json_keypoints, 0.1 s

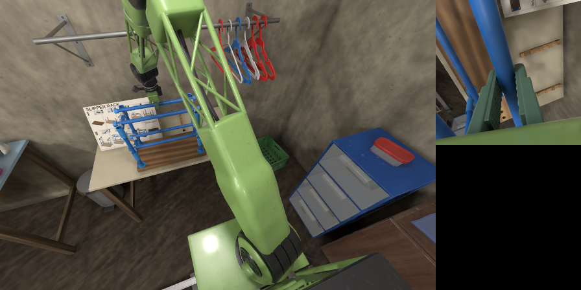R 866 236 331, 25 0 -97, 97 -2 25, 18. Base. Camera 14 169 890, 62 -22 -75, -33 -95 0
{"arm": {"points": [835.4, 236.4, 447.3, 847.3, 236.8, 326.3, 884.6, 236.0, 336.1]}, "base": [0.0, 0.0, 0.000]}

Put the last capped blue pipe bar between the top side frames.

{"arm": {"points": [835.4, 236.3, 440.1, 856.3, 236.2, 321.5, 875.7, 235.8, 326.6]}}
